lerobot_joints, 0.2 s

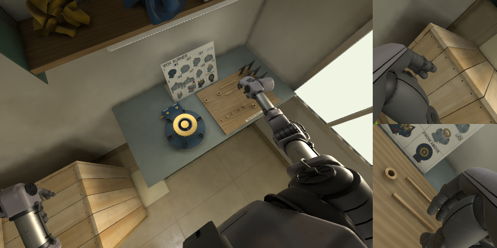R joints 10 41 62 40 -40 -23, 480 -655 154, 0 -26 -96, 100 0 0, 26, tips 15 26 124, 22 67 125, 5 67 125, -11 40 66, -27 38 60. L joints 12 37 99 23 -105 0, 410 524 292, -54 21 -81, -84 -13 52, 96, tips 15 12 123, 26 -105 124, 5 -106 125, -16 -106 122, -40 -102 103. Torso joints 786. Base. Camera 208 -29 943, 31 -19 -93, -53 -85 0
{"right_j1.pos": 10.4, "right_j2.pos": 40.6, "right_j3.pos": 62.1, "right_j4.pos": 39.6, "right_j5.pos": -39.5, "right_j6.pos": -22.6, "right_grip.pos": 27, "right_thumb_x.pos": 15.4, "right_thumb_y.pos": 26.1, "right_thumb_z.pos": 124.3, "right_index_x.pos": 22.3, "right_index_y.pos": 67.4, "right_index_z.pos": 125.1, "right_middle_x.pos": 5.0, "right_middle_y.pos": 67.2, "right_middle_z.pos": 125.1, "right_ring_x.pos": -11.3, "right_ring_y.pos": 39.9, "right_ring_z.pos": 66.2, "right_little_x.pos": -27.0, "right_little_y.pos": 37.6, "right_little_z.pos": 59.5, "left_j1.pos": 11.9, "left_j2.pos": 37.4, "left_j3.pos": 98.6, "left_j4.pos": 23.3, "left_j5.pos": -105.0, "left_j6.pos": 0.3, "left_grip.pos": 100, "left_thumb_x.pos": 15.0, "left_thumb_y.pos": 12.0, "left_thumb_z.pos": 123.1, "left_index_x.pos": 25.9, "left_index_y.pos": -105.4, "left_index_z.pos": 124.4, "left_middle_x.pos": 5.0, "left_middle_y.pos": -106.2, "left_middle_z.pos": 125.3, "left_ring_x.pos": -16.1, "left_ring_y.pos": -106.4, "left_ring_z.pos": 121.7, "left_little_x.pos": -39.7, "left_little_y.pos": -102.0, "left_little_z.pos": 103.2, "t1.pos": 785.9, "forward.pos": 0.0, "left.pos": 0.0, "turn_left.pos": 0.0}

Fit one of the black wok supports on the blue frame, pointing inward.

{"right_j1.pos": 10.6, "right_j2.pos": 40.7, "right_j3.pos": 61.9, "right_j4.pos": 39.7, "right_j5.pos": -39.6, "right_j6.pos": -22.9, "right_grip.pos": 27, "right_thumb_x.pos": 15.4, "right_thumb_y.pos": 26.0, "right_thumb_z.pos": 124.3, "right_index_x.pos": 22.5, "right_index_y.pos": 67.3, "right_index_z.pos": 125.1, "right_middle_x.pos": 5.0, "right_middle_y.pos": 67.3, "right_middle_z.pos": 125.1, "right_ring_x.pos": -11.3, "right_ring_y.pos": 39.4, "right_ring_z.pos": 65.9, "right_little_x.pos": -26.9, "right_little_y.pos": 38.0, "right_little_z.pos": 59.4, "left_j1.pos": 12.0, "left_j2.pos": 37.1, "left_j3.pos": 98.6, "left_j4.pos": 23.1, "left_j5.pos": -105.1, "left_j6.pos": 0.3, "left_grip.pos": 100, "left_thumb_x.pos": 15.0, "left_thumb_y.pos": 12.0, "left_thumb_z.pos": 123.1, "left_index_x.pos": 25.9, "left_index_y.pos": -105.4, "left_index_z.pos": 124.4, "left_middle_x.pos": 5.0, "left_middle_y.pos": -106.2, "left_middle_z.pos": 125.3, "left_ring_x.pos": -16.1, "left_ring_y.pos": -106.4, "left_ring_z.pos": 121.7, "left_little_x.pos": -39.7, "left_little_y.pos": -102.0, "left_little_z.pos": 103.2, "t1.pos": 785.9, "forward.pos": 1.9, "left.pos": -8.1, "turn_left.pos": 0.0}
